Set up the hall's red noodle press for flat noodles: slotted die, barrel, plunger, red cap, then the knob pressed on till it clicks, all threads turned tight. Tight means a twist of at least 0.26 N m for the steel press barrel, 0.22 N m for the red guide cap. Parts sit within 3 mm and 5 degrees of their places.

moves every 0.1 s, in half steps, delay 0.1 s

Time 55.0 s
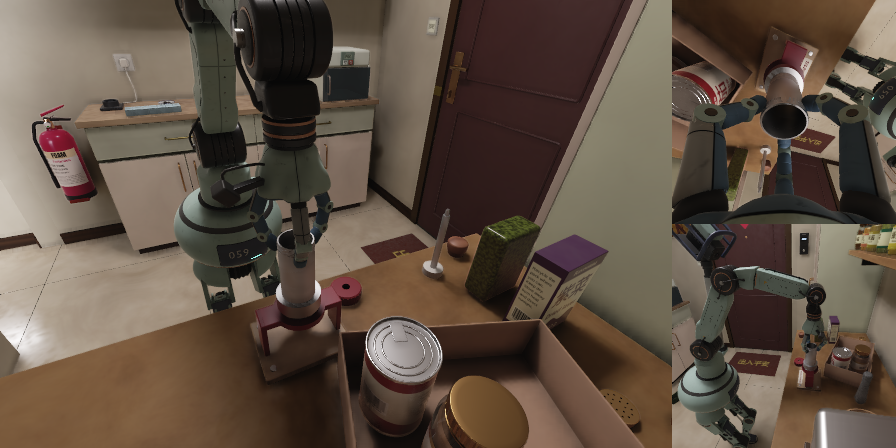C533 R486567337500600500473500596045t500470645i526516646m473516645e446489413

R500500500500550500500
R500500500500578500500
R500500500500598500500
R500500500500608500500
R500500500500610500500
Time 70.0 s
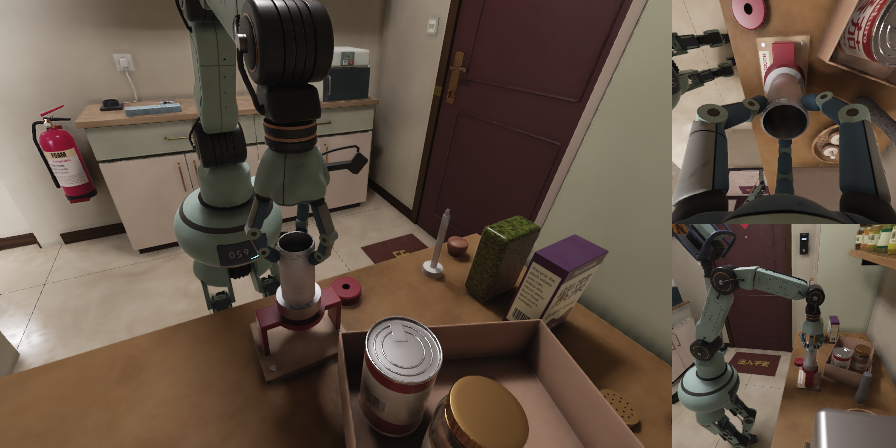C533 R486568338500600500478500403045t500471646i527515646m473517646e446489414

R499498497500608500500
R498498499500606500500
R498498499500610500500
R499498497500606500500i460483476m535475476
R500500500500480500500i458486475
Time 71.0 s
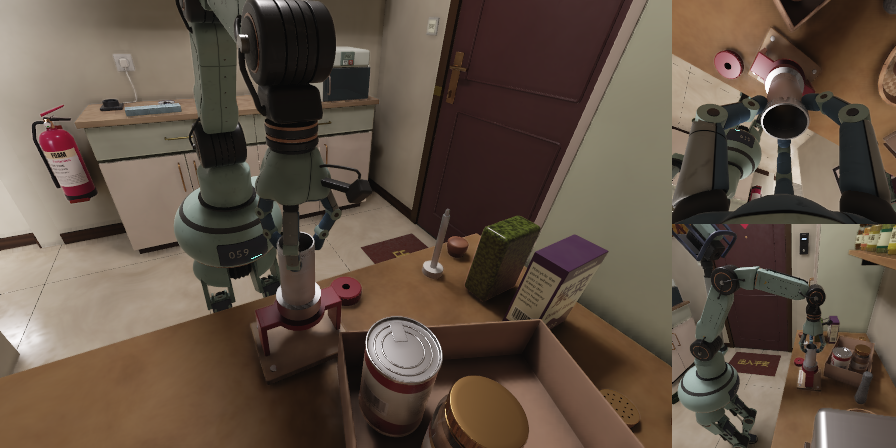C533 R486568338499600500413499451045t500471646i527515646m473516646e446489414

R497500501500506500500
R497500501500510500500
R498500499500510500500
R498500499500510500500i458486475
hold
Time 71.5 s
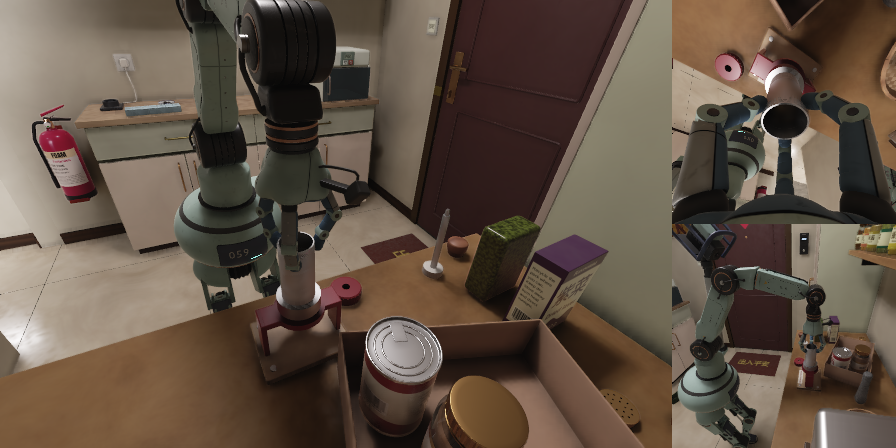C533 R486568338499600500410499456045t500471646i528513646m474517646e446489414

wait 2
R498500499500502500500t500516494i477491491m519485491
R498500499500500500500t500501500i499500500m501500500
Rt500498500i502501500m498501500
R500496500501500498500t500496500i503502500m497502500
R500480500500494500500t500494500i504504500m494502500
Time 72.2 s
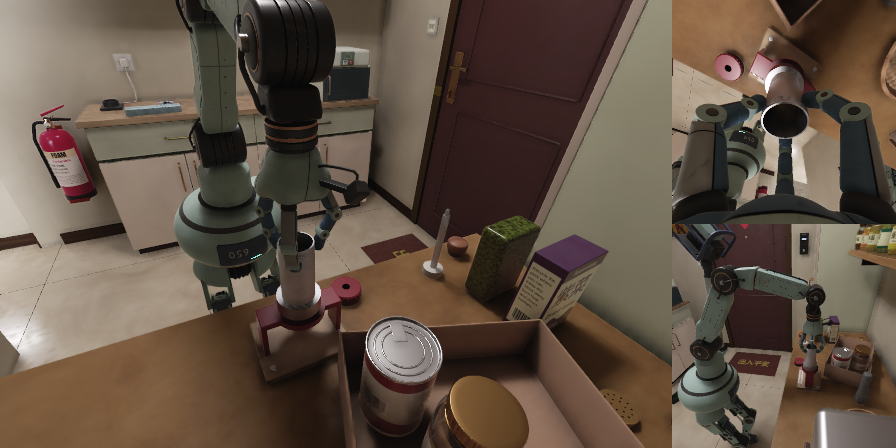C533 R486568338499600500410499456049t500468646i531514646m473518646e446489414

R500458500498488499500t500493500i503506500m494501500
R510446508496476494500t500496500i501504500m496500500
R525448519487462489500
R552462540468448478500
R577480559451440465500
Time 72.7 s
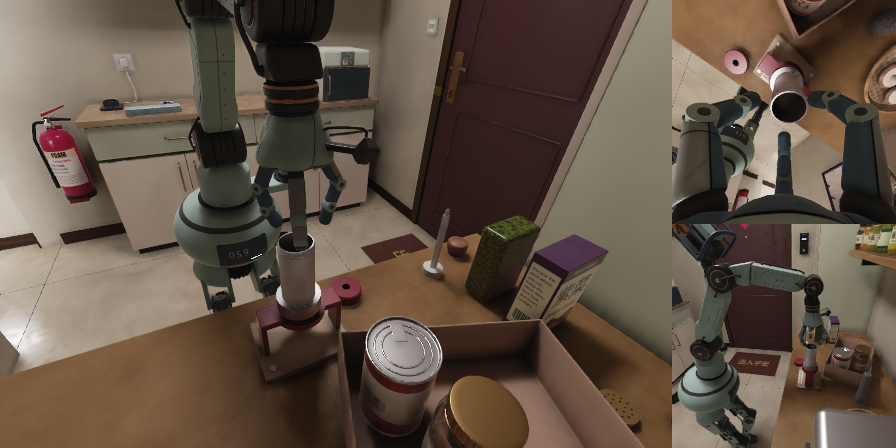C533 R491556340506599492424500436061t500462646i534519646m467520646e442484424

R592494571439436463500
R595504572434436470500
R599510569441436481500
R599512567453438494500
R604516567473438516500
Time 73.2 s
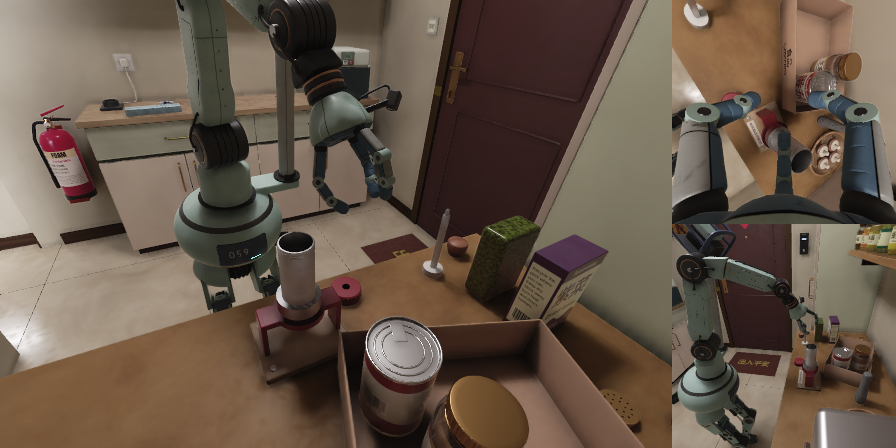C533 R514555356542581460465473410061t500462646i534519646m467519646e431478442

R604516565492438540500
R609520562508438556500
R608522560520440564500
R601528555527446563500
R590536551529456555500
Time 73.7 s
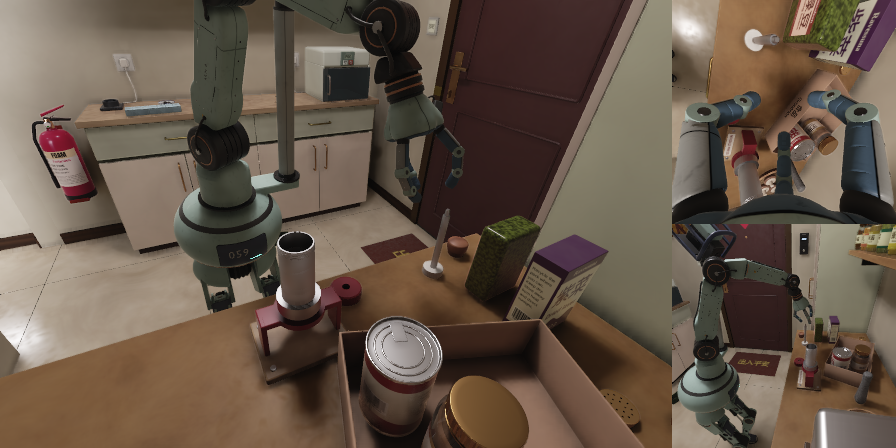C533 R545561376523596483538475411061t500462646i534519646m467519646e461489428

R563544537523470538500
R531546520512482519500
R508526507506490506500
R502508501
R501502498
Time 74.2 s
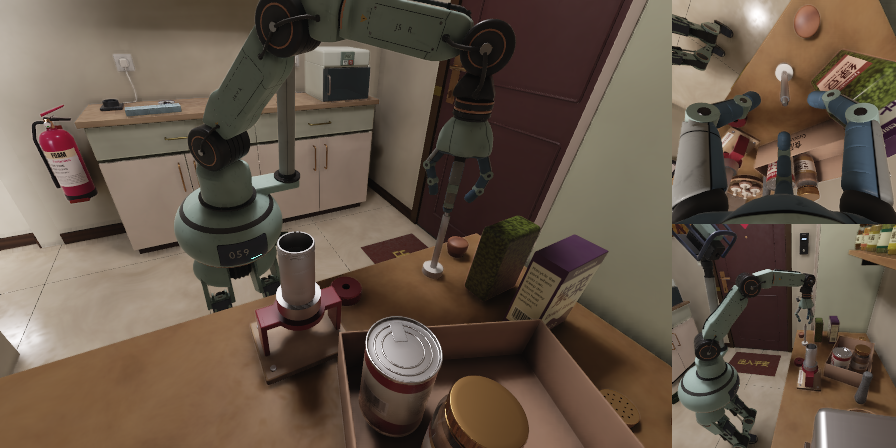C533 R556570383500600500560500420061t500462646i534519646m467519646e479502422

hold
hold
R500502500t500504500i496498500m504498500
Rt500511500i490494500m510494500
R501504498t500511500i490494500m510494500
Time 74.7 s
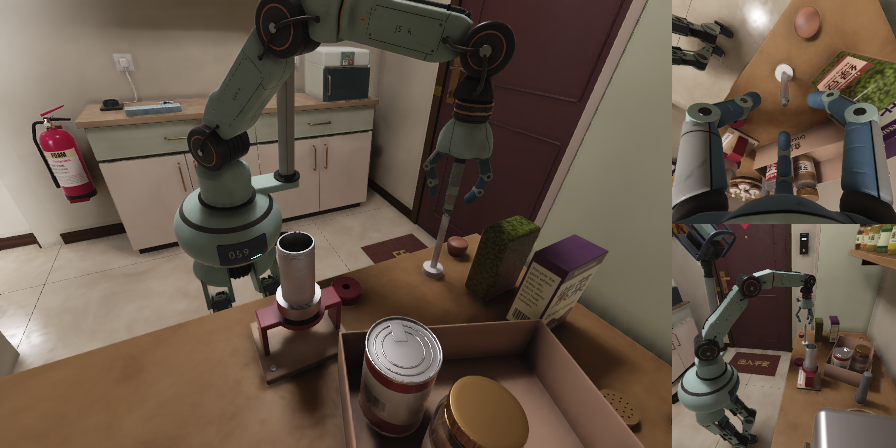C533 R556570383501600500560500420053t500466646i530517646m470518646e478502422

Rt500502500i499500500m501499500
R502504501t500508497i489494496m511494496
R502504501t500503500i496498500m503498500
R500512500t500510497i487492495m513492495
R500522500t500519492i477487487m523486487
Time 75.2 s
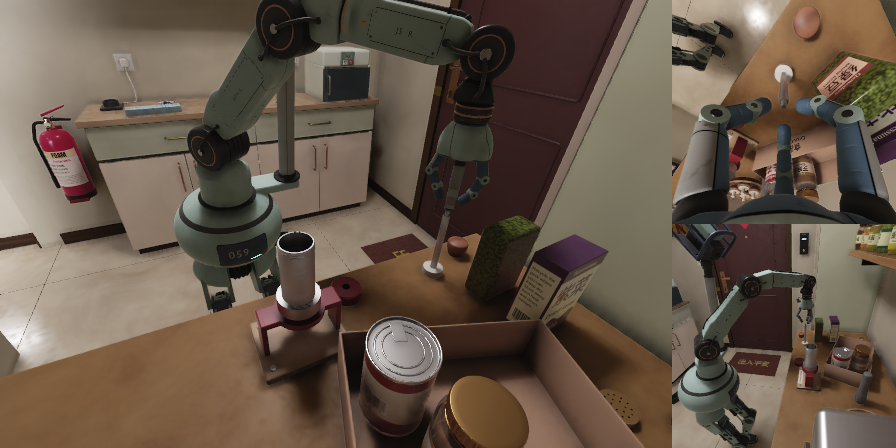C533 R557572383501600500560500420030t500476645i519511645m480511645e479502422

R500536500t500502500i496498499m504498499
R500544500t500493504i509505505m491506505
R500538500
R500528500i510506505
R500514500i504502502
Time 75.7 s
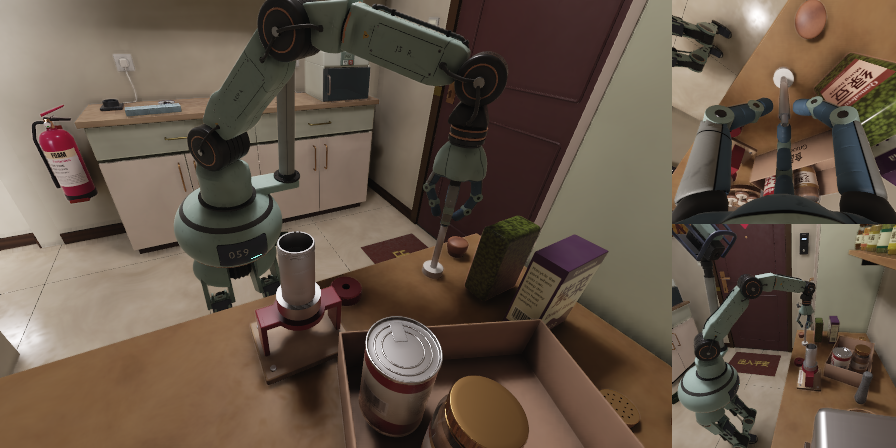C533 R557581383501600500560500420029t500476646i519511646m481511646e479503422

Rt500499500
R500500500
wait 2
Rt500505500i495497500m503498500
hold
Rt500505500i495497499m504498500
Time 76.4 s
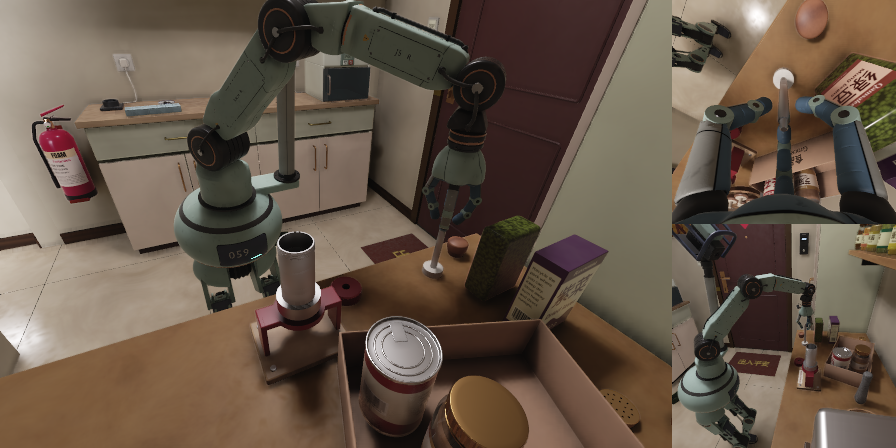C533 R557582383501600500560500420027t500479647i519511647m481512646e480504421

Rt500505500i495497499m504498500
Rt500505500i495497500m504498500
Rt500505500m504497500
Rt500505500i496498500m504497500
Rt500505500i495497500m504497500
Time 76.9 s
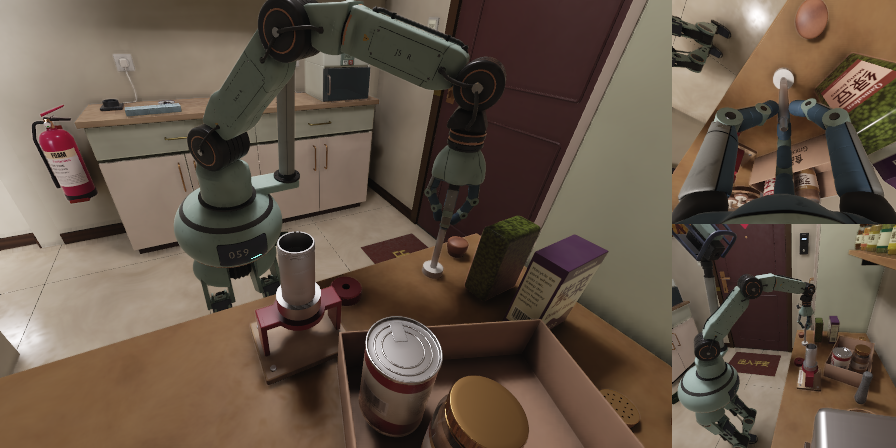C533 R557582383501600500560500420014t500486647i513507647m486508646e480504421

Rt500505500i495497500m504498500
Rt500499500i500500499m502499500
Rt500506497i492495495m508496496
Rt500513493i484491490m515491491
R500496500t500515492i481489488m517490489
R498478499t500511494i485492491m513492492
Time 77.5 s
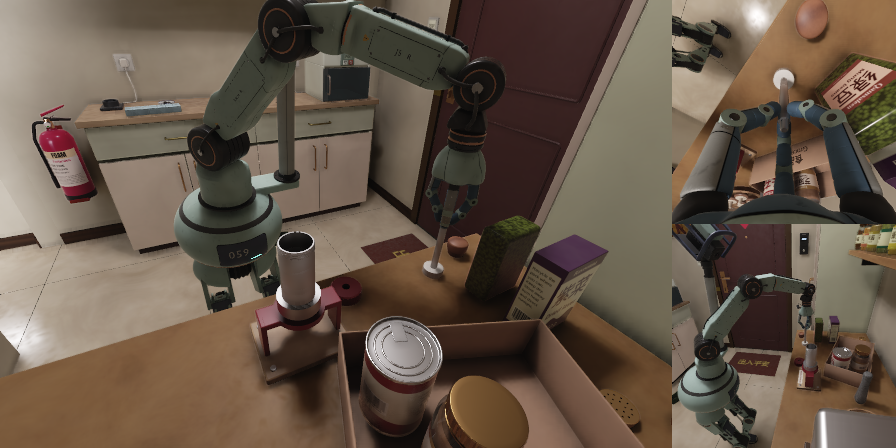C533 R557582383501600500560500420009t500488647i510506647m488507646e480504421

R495454496500496500500
R478428486500492500500
R459410473500490500500
R443408463499488502500t500512494i485491491m514492491
R434410458499484502500t500513493i483490489m516491489
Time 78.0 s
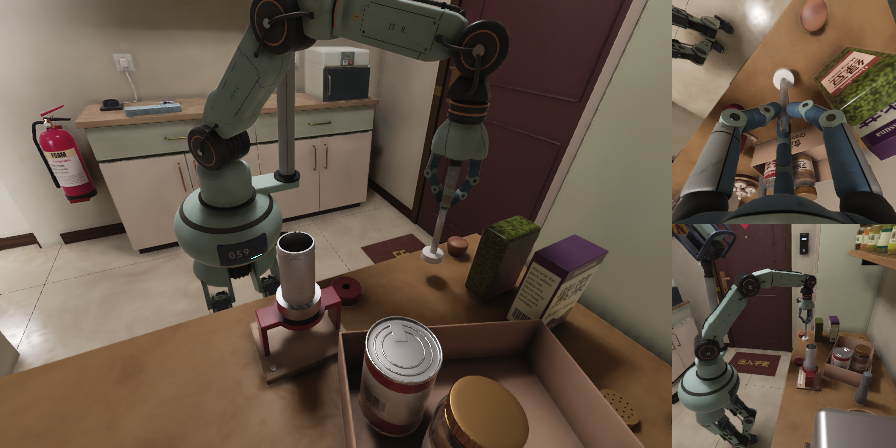C533 R550565378501600500565500424008t500488646i510506646m488507646e473498422

R431414454500482500500t500515492i481489487m518490488
R428416453500480500500t500515491m519489487
R426422452499480502500
R424426450499480502500
R419428446501480503500
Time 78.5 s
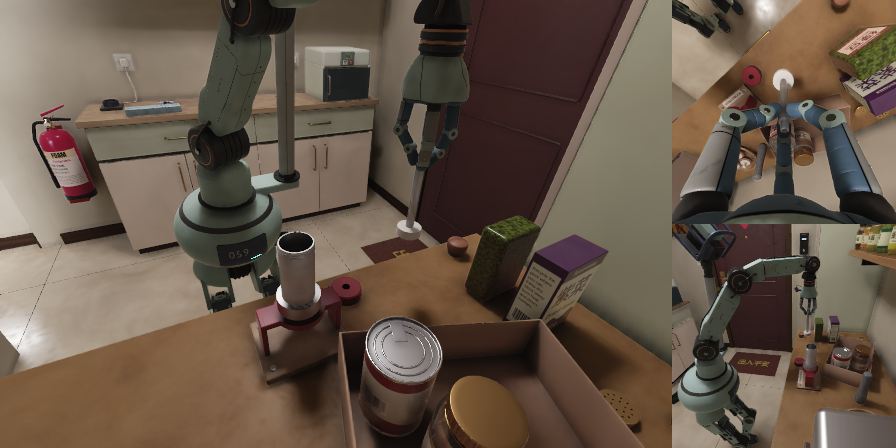C533 R532544367501600500576499435008t500489646i510506646m489507646e464493420

R416434445501480503500
R412440443500480500500
R408446442500482500500
R407456439499482502500
R408466437499482502500
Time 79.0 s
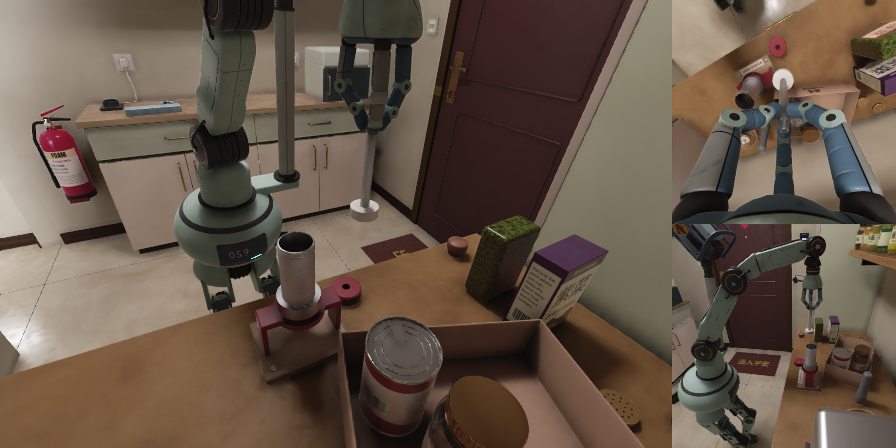C533 R508526352501600501587500450008t500489646i510506646m489507646e455492415

R414482442499486502500
R424498450499490502500
R449520469499492502500
R478534486t500513493i483490489m516490490
R495524496t500514493i481489488m517489489
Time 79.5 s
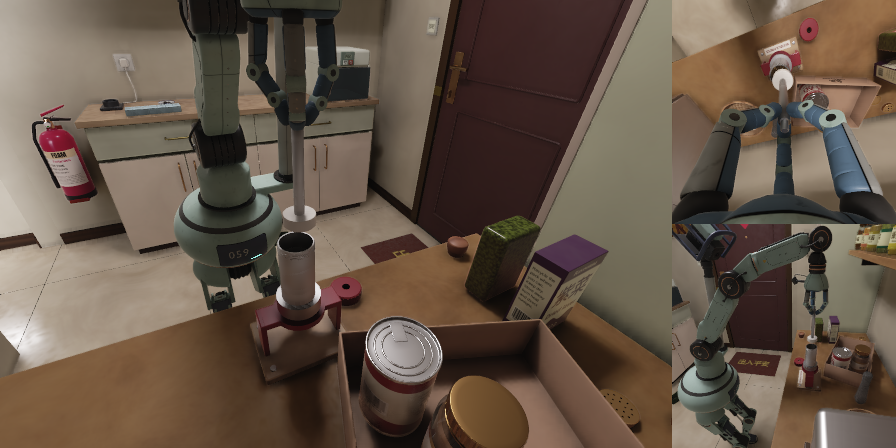C533 R487523338500600501592500462008t500489646i510506646m489507646e449493409

Rt500515492i480489487m518489488
R500500500t500513493i483490489m516491490
Rt500511495i486492492m513492493
hold
R500500500500498500500m513492492
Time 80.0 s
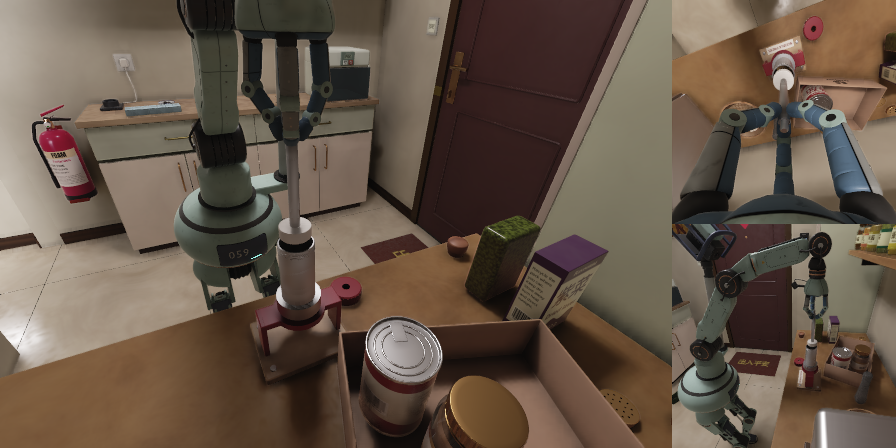C533 R486526338500600501593500462008t500488646i510506646m488506646e448492410

hold
R500500500
R500502500
R499510502
R499520504
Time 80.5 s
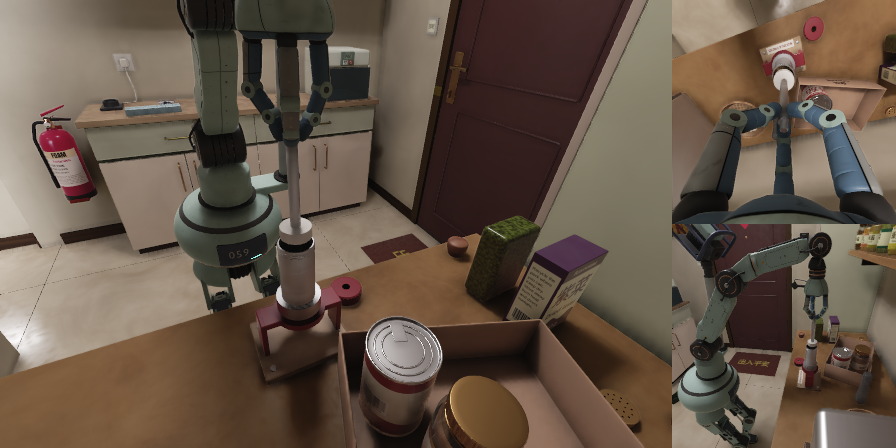C533 R486526338500600501593501463008t500488647i510506646m488506646e448492410

R501526504
R501532503
R500546500
R500558500
R499564502t500512494i485491491m514492491
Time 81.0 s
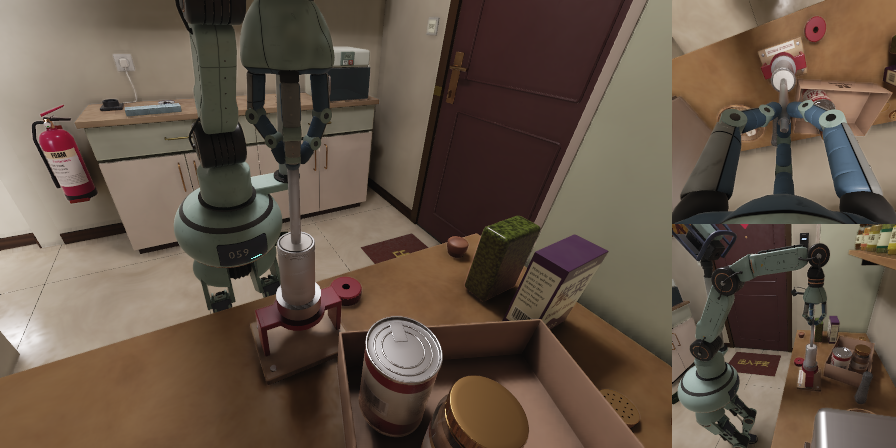C533 R486535338500600501593501463008t500488647i510506647m488506646e446490413

R499564502t500513493i483490489m516491490
R500560500t500515491i482489487m518490488
R500552500t500516491i481488487m519489488
R500536500
R500522500
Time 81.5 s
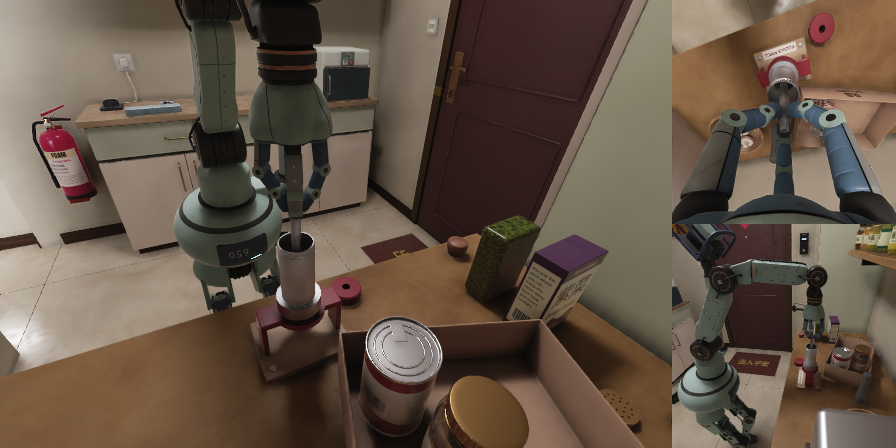C533 R486552338500600501593501463008t500489646i510506646m489507646e445489415

R500510500t500513493i484490489m516490490
Rt500510495i486492492m513492492
hold
hold
hold
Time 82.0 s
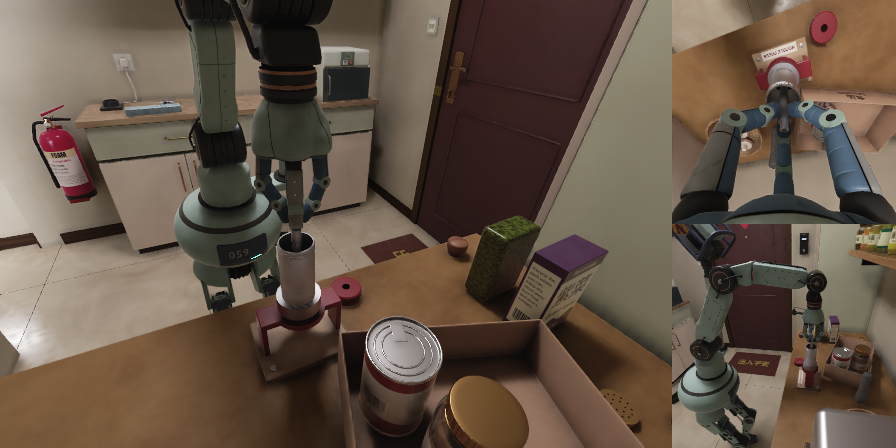C533 R486555338500600501593501463008t500488646i510506646m488507646e445489415

R500500500
hold
R500504500
R500506500
R500500500t500512493i484491490m515491490
Rt500513493i484490489m516490490
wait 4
Rt500511494i487492492m513492492
Rt500504498i495497497m505497497
Rt500499500i501500500m499500500
R500496500t500497500i502501500m498501500
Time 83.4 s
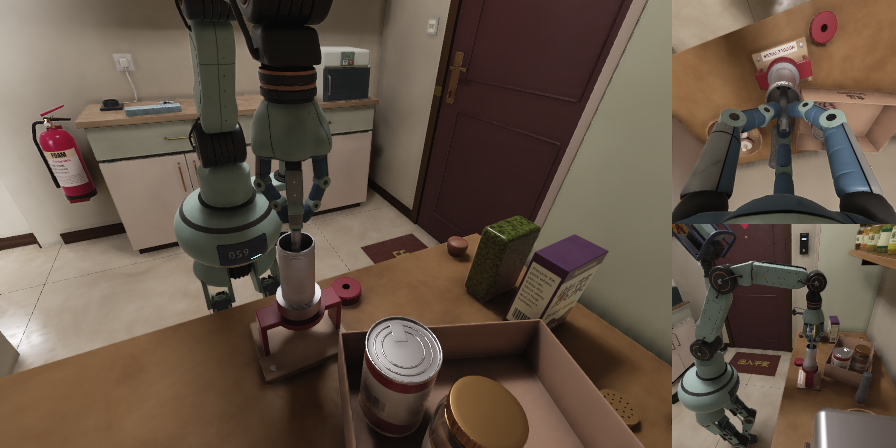C533 R486555338500600501593500463010t500487646i511506646m487507646e445489415

R500480500500498500500t500495500i504502500m496502500
R500460500t500484500i514508500m486508500
R501448503500496500500t500474500i523514500m477514500
R506448506500494500500t500473500i524514500m477514500
R519476524500492500500
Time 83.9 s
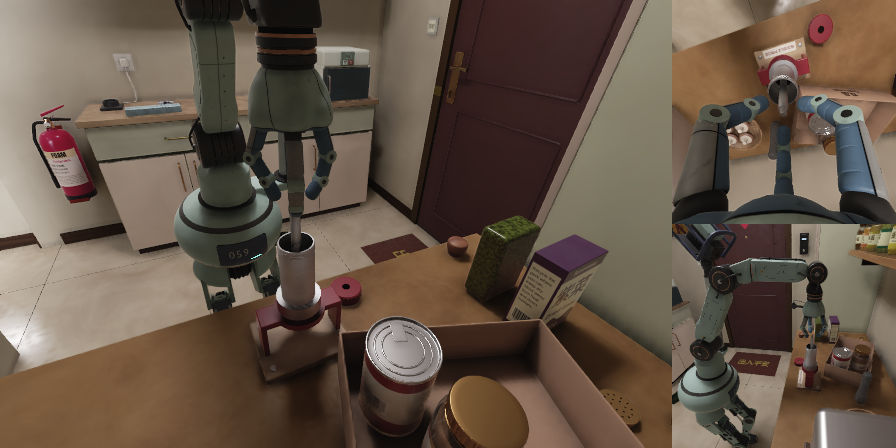C533 R486545339500600500594500465049t500466647i527516647m472516647e445488415

R533512544500490500500
R546542561500488500500t500498500
R554564570500488500500
R551580567501490498500
R543592558501488498500
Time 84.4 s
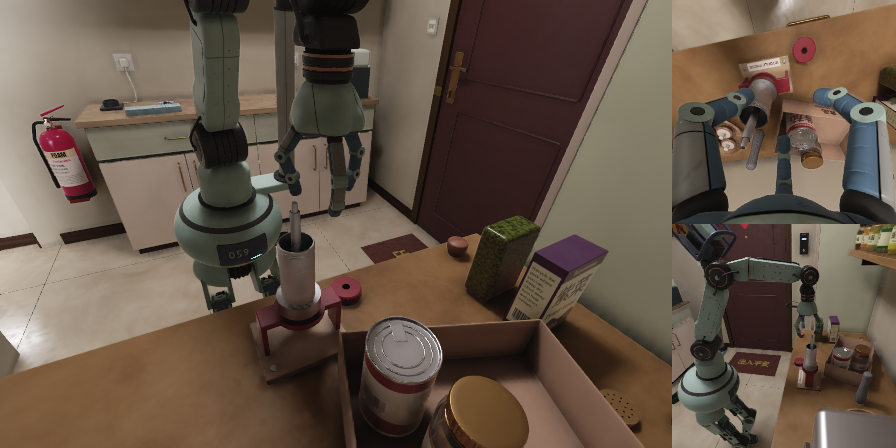C533 R498554353500600500597500475075t500454647i539523647m460523646e446486422

R534600546500488500500
R527608537500490500500
R520612526501490498500
R513614517501490498500
R509612512500490500500
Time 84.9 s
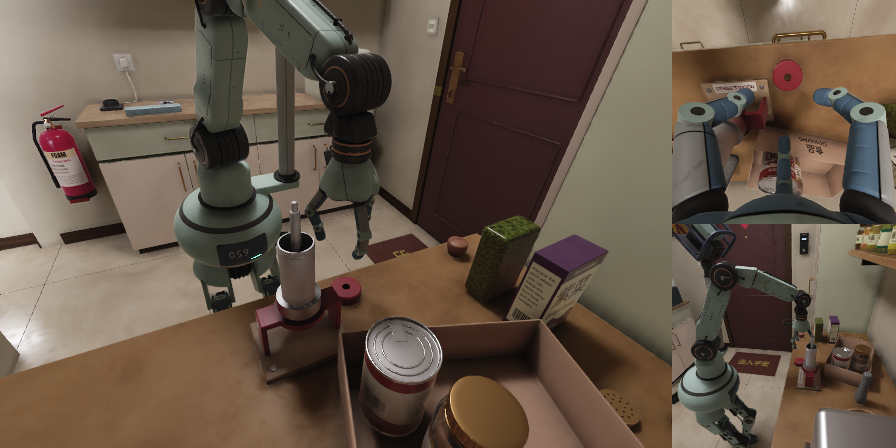C533 R506587364500600500599500486075t500454647i539523647m460523646e452488421

R506604506498492499500
R503584503
R499556502501498498500
R499528502
R500508500
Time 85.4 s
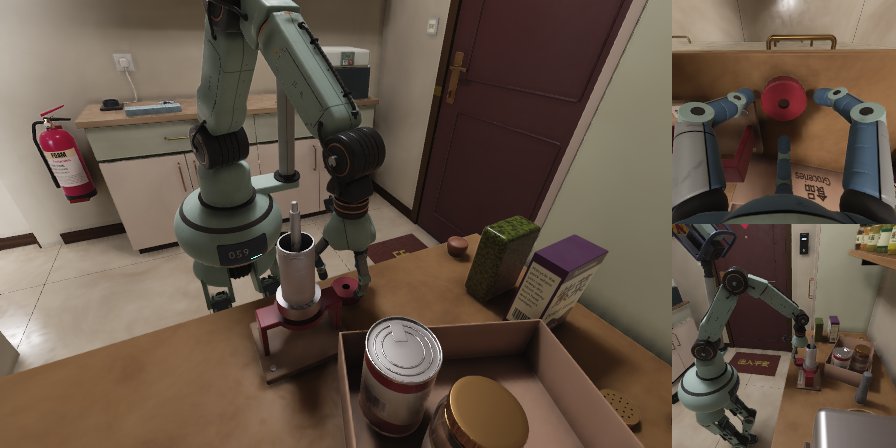C533 R507606365500600500600500490075t500454647i539523647m460523646e457492416

hold
hold
hold
R500514500
R500528500
R501532498
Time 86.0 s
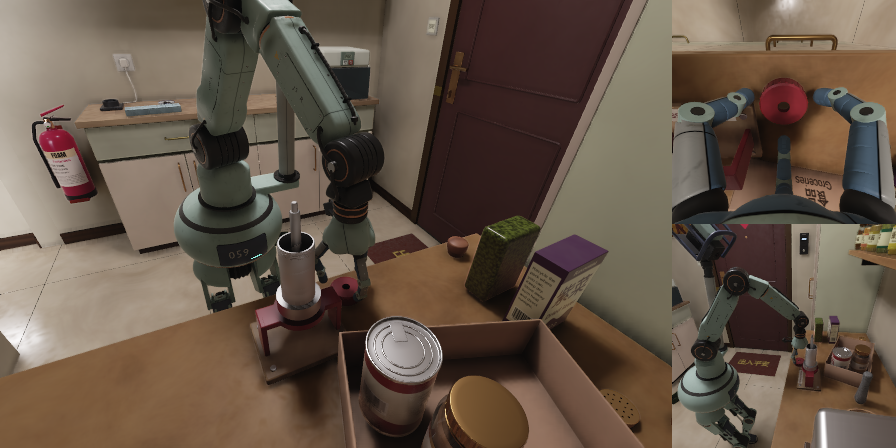C533 R507609365501600500600499490075t500454647i539523647m460523646e458493415

R500530500
R500518500
hold
R500500500
hold
hold
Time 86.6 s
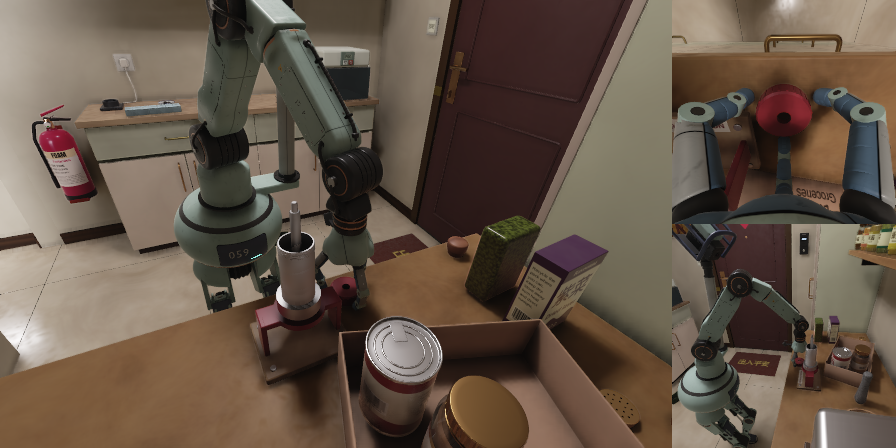C533 R507614365500600500600500490075t500454647i539523647m460523646e460495413

Rt500505500i496498500m504497500
hold
Rt500505500i496498500
Rt500505500i496497500m504498500
Rt500505500i496497500m504498500
Rt500505500i496497500m504498500
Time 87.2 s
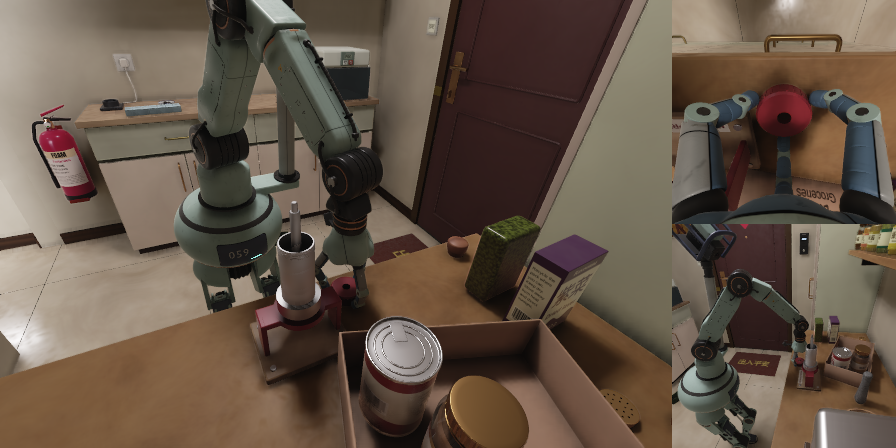C533 R507614365500600500600500490062t500462647i534520647m465520646e460495413

Rt500501500i499500500m504498500
Rt500507498i492495498m507496498
Rt500519494i476486491m523487492
Rt500531487i463479480m535479481
R500488500500496500500t500533485i461477477m538478478
R500466500500490500500t500532486i462478478
R500434500500478500500
R498404499500464500500m538477479
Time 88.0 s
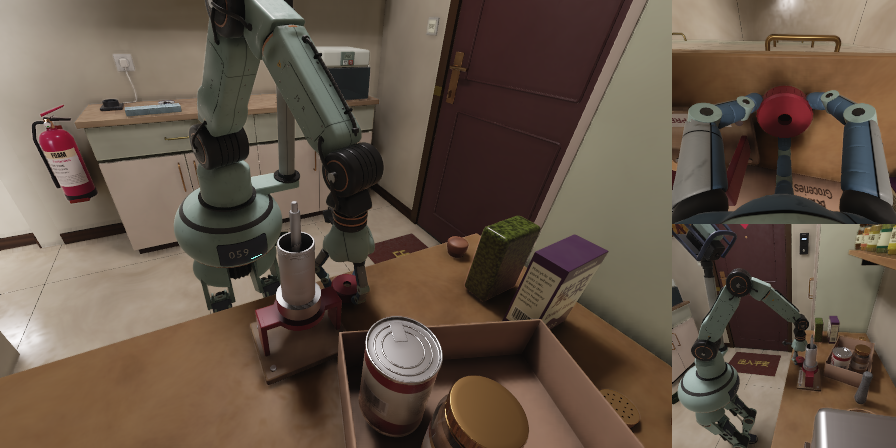C533 R507608365500600500600500496056t500465646i531518646m468519646e457492416

R498386499500450500500
R497378497500436500500
R496378494499428502500
R494378492499424502500
R493378489500422500500
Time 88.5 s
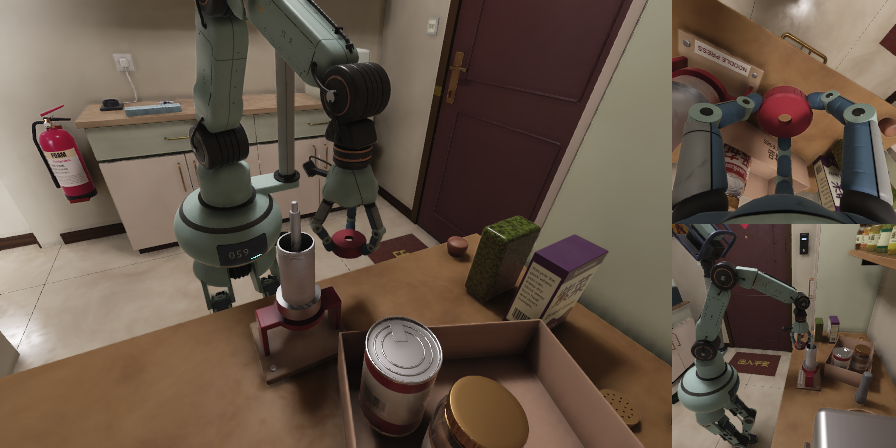C533 R506576364500600500587500550056t500465646i531518646m468519646e448485425

R490378486502420501500
R483382477501420503500
R475390463500424500500
R463402449500424500500
R449422433500424500500
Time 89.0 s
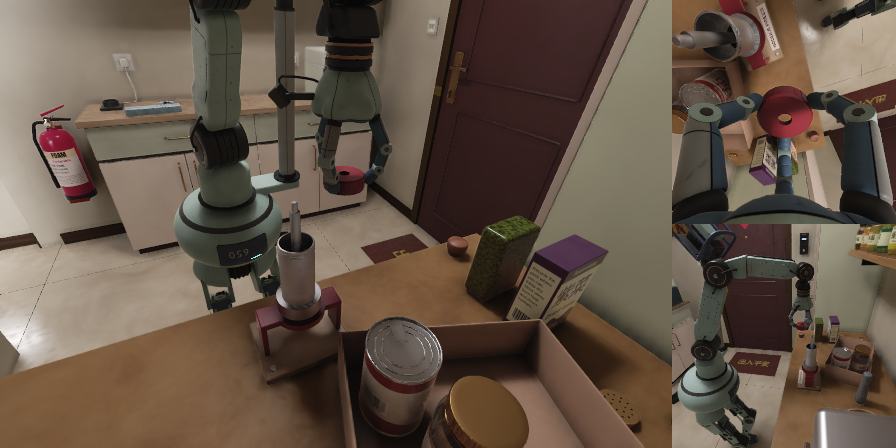C533 R501544357500600500530500595056t500465646i531518646m468519646e446485424

R441454422499432502500
R438492417499444502500
R453522435500458500500
R472540460500472500500
R488536485499486502500
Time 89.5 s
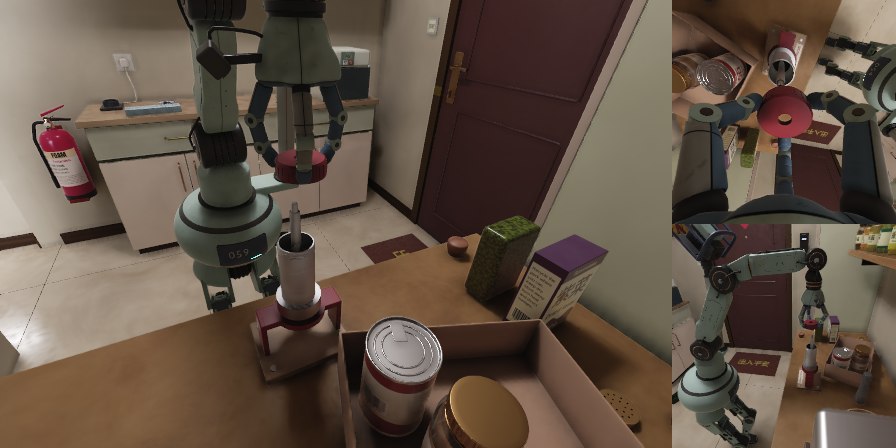C533 R487537340500600501479500598056t500465646i531518646m468519646e446489415

R497518497m537476479
hold
R500500500498500499500
hold
hold
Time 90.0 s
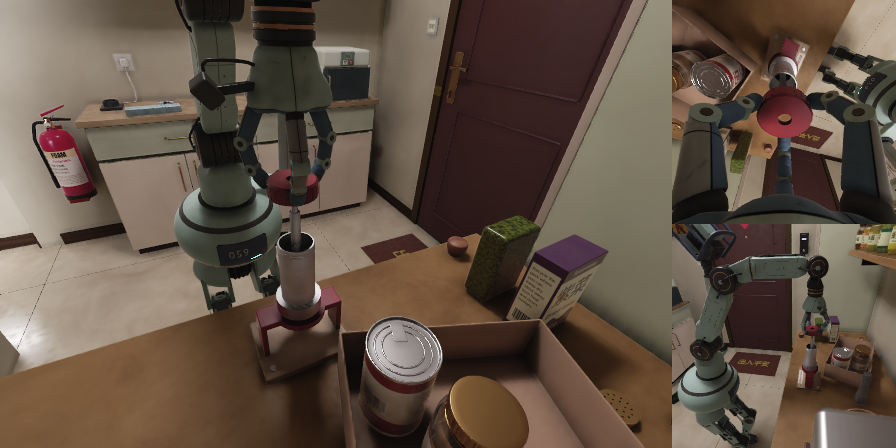C533 R486542338500600500473500596056t500465646i531519646m468519646e445489415

R501512496
R502522494
R502530494
R501532498
R500536500
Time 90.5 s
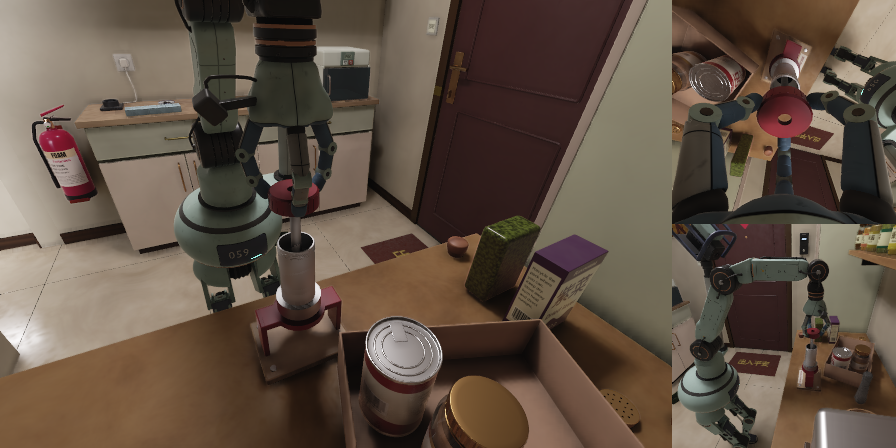C533 R486547337500600500473500596056t500465646i531519646m468519646e445489414

R500540500
R500552500
R499558502
R499546502
R500528500
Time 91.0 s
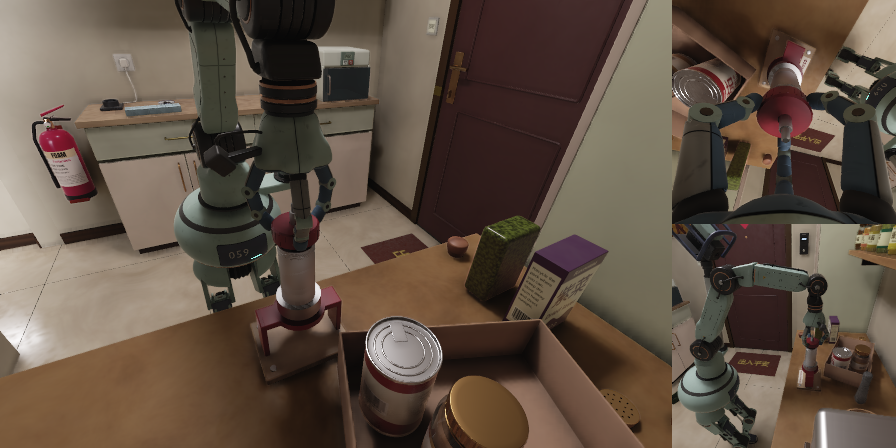C533 R486561337500600500473500596056t500465646i531519646m468519646e446489414

R500514500
R501504498
R501504498
hold
hold
R501504498500524500500
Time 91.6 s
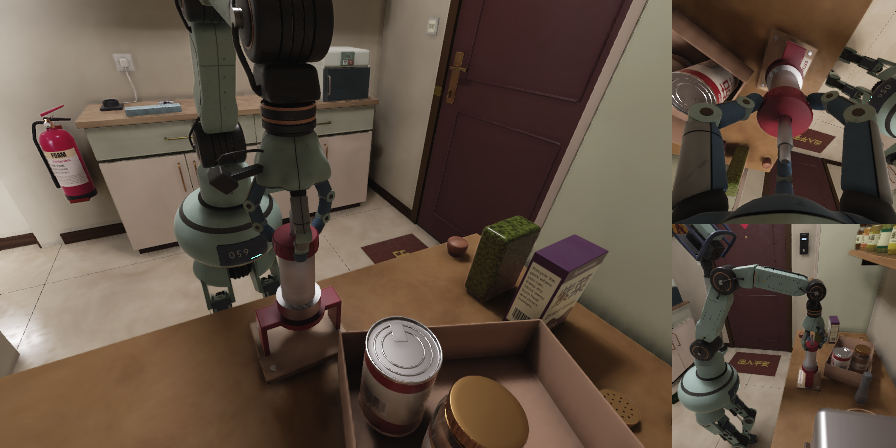C533 R486563337500600500473500596056t500465646i531519646m468519646e446489414

R501504498500550500500
R501504498500578500500
R500504500500600500500
R500504500500608500500
R500504500500610500500
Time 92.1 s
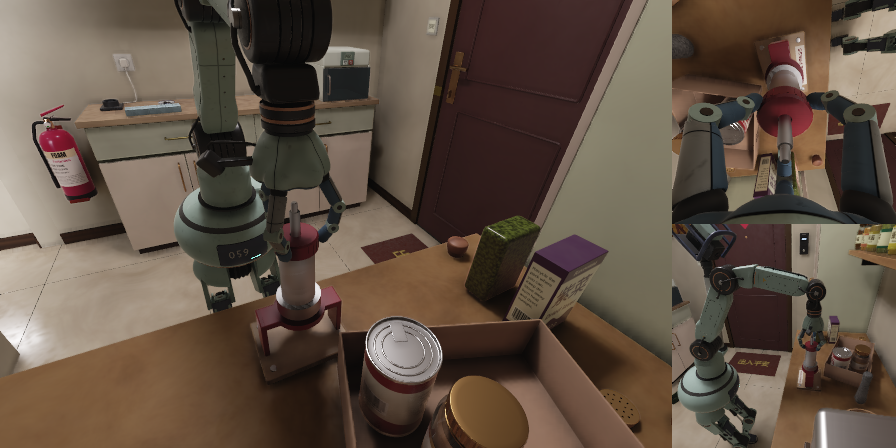C533 R486563337500600500537500593056t500465646i531518646m468519646e445489414

R500504500502612501500
R500504500502612501500
R500504500499612502500
R500504500499610502500
R502504501500612500500
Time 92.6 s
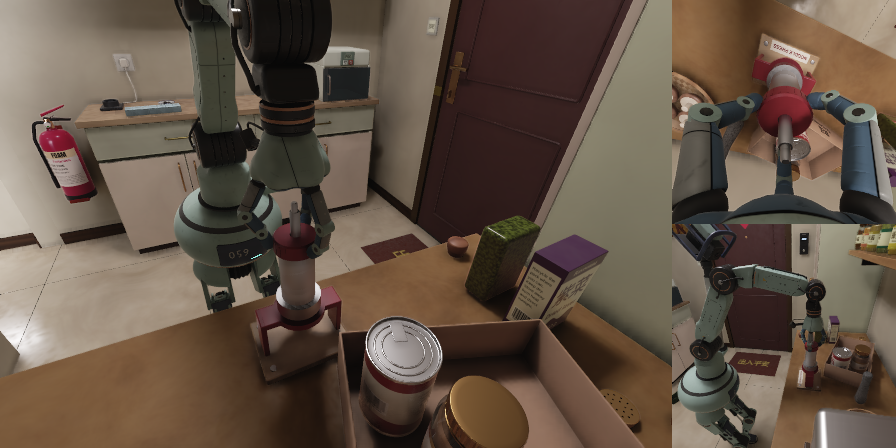C533 R486563338500600500600500505056t500465646i531518646m468519646e445489414

R502504501502612501500
R502504501502610501500
R502504501500612500500
R502504501500610500500
R503504499500610500500
